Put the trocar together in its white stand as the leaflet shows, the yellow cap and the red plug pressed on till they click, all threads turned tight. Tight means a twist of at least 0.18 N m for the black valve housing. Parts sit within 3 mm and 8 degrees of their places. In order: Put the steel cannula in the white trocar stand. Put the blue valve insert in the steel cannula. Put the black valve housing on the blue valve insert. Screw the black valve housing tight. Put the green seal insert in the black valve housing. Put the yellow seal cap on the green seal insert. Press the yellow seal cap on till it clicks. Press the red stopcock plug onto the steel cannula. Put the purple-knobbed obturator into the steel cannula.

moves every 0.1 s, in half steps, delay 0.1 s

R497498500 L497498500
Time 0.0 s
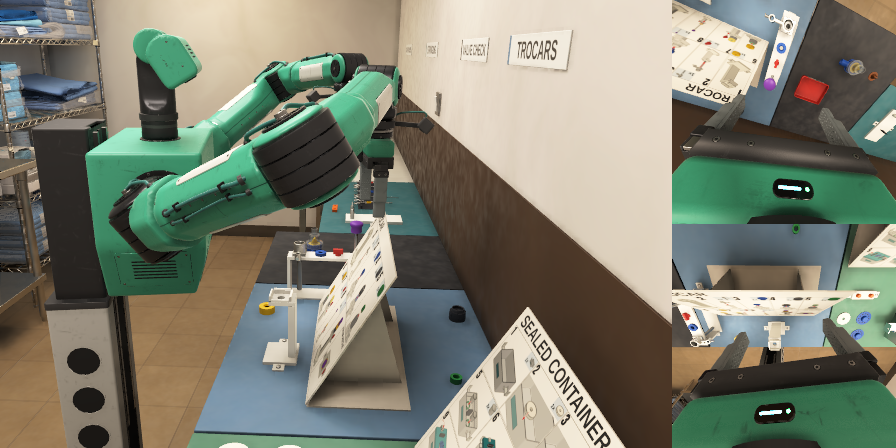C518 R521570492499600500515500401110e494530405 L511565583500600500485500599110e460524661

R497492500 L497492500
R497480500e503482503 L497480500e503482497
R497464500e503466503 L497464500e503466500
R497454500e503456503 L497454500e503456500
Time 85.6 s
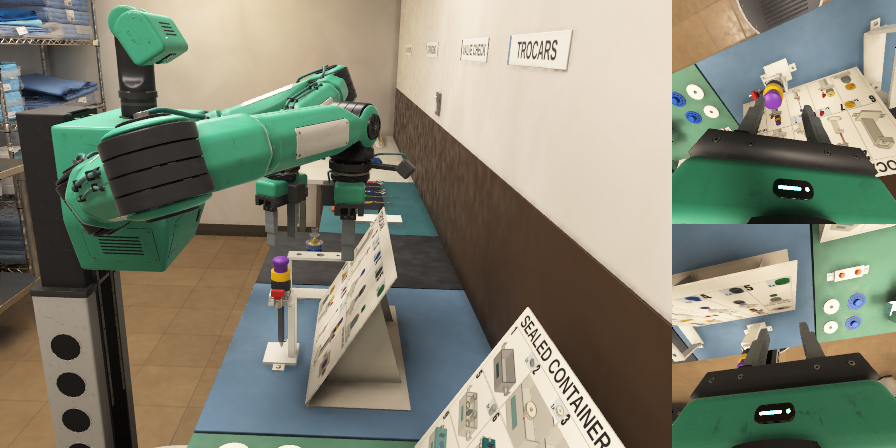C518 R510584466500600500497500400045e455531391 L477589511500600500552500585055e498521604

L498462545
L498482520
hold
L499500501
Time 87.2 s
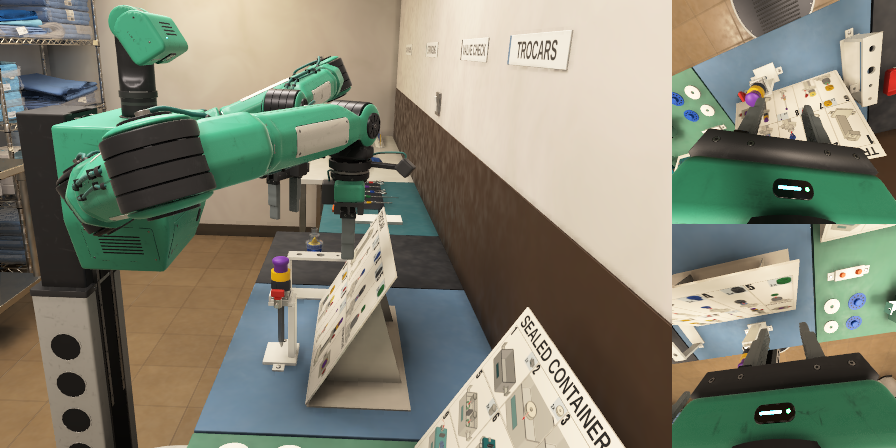C518 R510583466500600500497500400045e456530391 L477583519500600500552500585055e497518610

hold
hold
hold
hold
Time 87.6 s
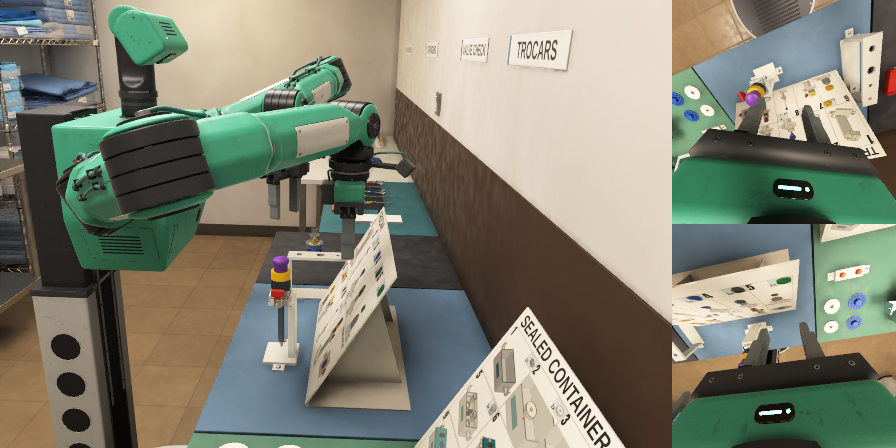C518 R510583466500600500497500400045e456530391 L477583519500600500552500585055e497518610

done
